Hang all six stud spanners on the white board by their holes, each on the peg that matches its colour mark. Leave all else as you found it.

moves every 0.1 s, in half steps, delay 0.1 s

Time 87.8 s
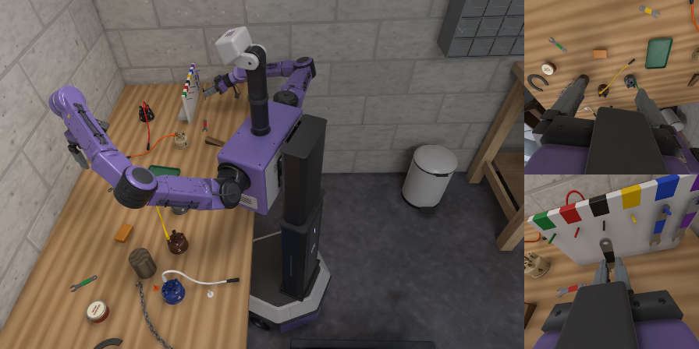C547 R410771648410544502503502600014e535724617 L354703466500600500545500589094e408676408

hold
R498500496501500502500
hold
hold
hold
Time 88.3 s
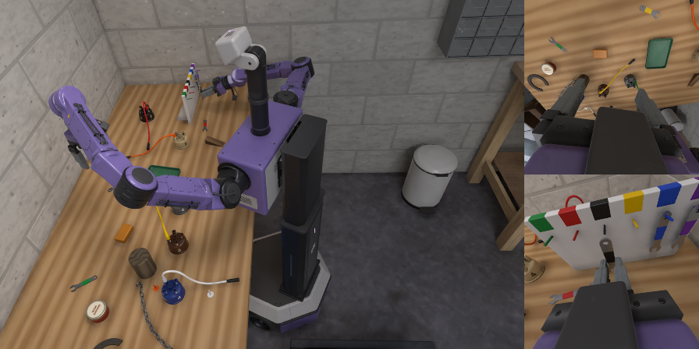C547 R409772648409542504504500600014e534724617 L354702466500600500545500589094e408676408

R488500498500496500500
R478500499500494500500
R471500499
R473502498
R480502500
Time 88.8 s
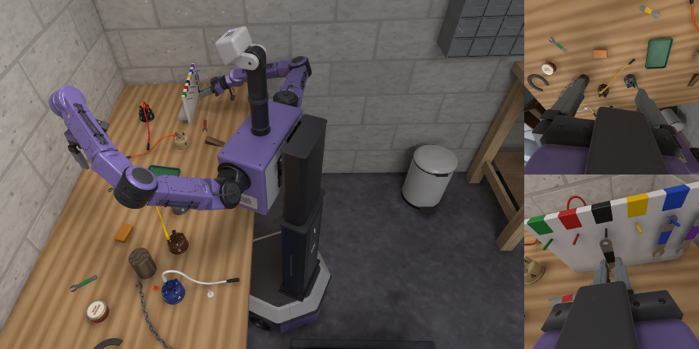C547 R405772647409542501502500600014e530723619 L354703466500600500545500589094e408676408

R482502499
R481504502
R474504500
R474504500
R477504501
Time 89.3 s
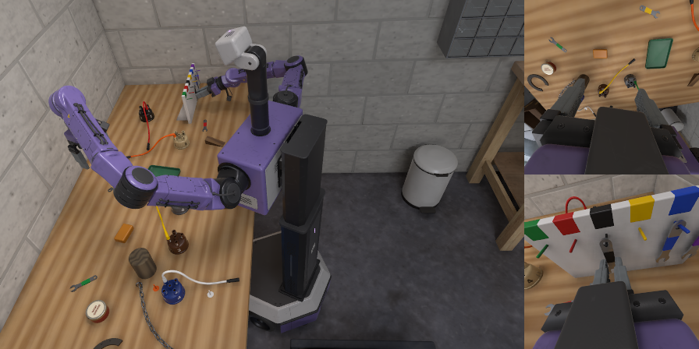C547 R401773647409542501502500600014e526723620 L354703466500600500545500589094e408676408

R483504501
R489504500500500500522
hold
hold
hold
